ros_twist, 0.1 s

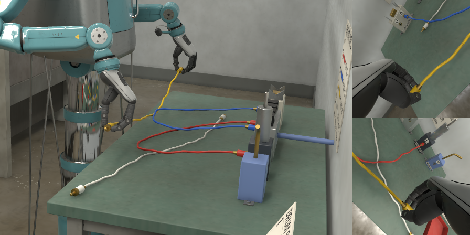R 220 -332 125, -26 -24 -94, 96 3 -27, 12, tips 15 31 124, 22 59 125, 4 59 125. L 210 433 125, -26 24 -94, -96 2 27, 12, tips 15 -32 124, 20 -59 125, 4 -58 125. Base. Camera 703 -1625 567, -23 93 -29, 97 25 6

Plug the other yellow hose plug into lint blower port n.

right_twist: {linear: {x: 0.090, y: -0.010, z: 0.077}, angular: {x: 0.13, y: -0.33, z: 0.54}}
right_gripper: {position: 0.000}
right_thumb: {thumb_x: 0.000, thumb_y: 0.000, thumb_z: 0.000}
right_index: {index_x: 0.000, index_y: 0.000, index_z: 0.000}
right_middle: {middle_x: 0.000, middle_y: 0.000, middle_z: 0.000}
left_twist: {linear: {x: 0.097, y: -0.062, z: 0.081}, angular: {x: -0.11, y: -0.35, z: -0.53}}
left_gripper: {position: 0.000}
left_thumb: {thumb_x: 0.000, thumb_y: 0.000, thumb_z: 0.000}
left_index: {index_x: 0.005, index_y: -0.010, index_z: -0.001}
left_middle: {middle_x: 0.000, middle_y: 0.000, middle_z: 0.000}
cmd_vel: {linear: {x: 0.000, y: 0.000}, angular: {z: 0.00}}
